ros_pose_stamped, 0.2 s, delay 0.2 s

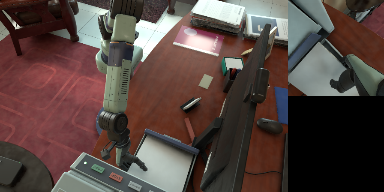R 550 392 812, 4 86 -51, 27 -50 -82, 34, tips 14 22 124, 21 73 125, 4 70 126, -12 71 121, -29 76 109. Camera 795 507 1654, -54 -23 -81, -41 91 1
pose: {position: {x: 0.5495, y: 0.3916, z: 0.8118}, orientation: {x: -0.862, y: -0.109, z: -0.087, w: 0.488}}
gripper: {position: 0.0344}
thumb: {thumb_x: 0.0140, thumb_y: 0.0223, thumb_z: 0.1240}
index: {index_x: 0.0206, index_y: 0.0729, index_z: 0.1255}
middle: {middle_x: 0.0041, middle_y: 0.0704, middle_z: 0.1255}
ring: {ring_x: -0.0123, ring_y: 0.0711, ring_z: 0.1212}
little: {little_x: -0.0286, little_y: 0.0758, little_z: 0.1086}

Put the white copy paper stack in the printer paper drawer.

pose: {position: {x: 0.5491, y: 0.3851, z: 0.8115}, orientation: {x: -0.910, y: -0.061, z: -0.100, w: 0.398}}
gripper: {position: 0.0515}
thumb: {thumb_x: 0.0145, thumb_y: 0.0139, thumb_z: 0.1242}
index: {index_x: 0.0209, index_y: 0.0828, index_z: 0.1246}
middle: {middle_x: 0.0041, middle_y: 0.0798, middle_z: 0.1254}
ring: {ring_x: -0.0123, ring_y: 0.0800, ring_z: 0.1213}
little: {little_x: -0.0272, little_y: 0.0827, little_z: 0.1085}
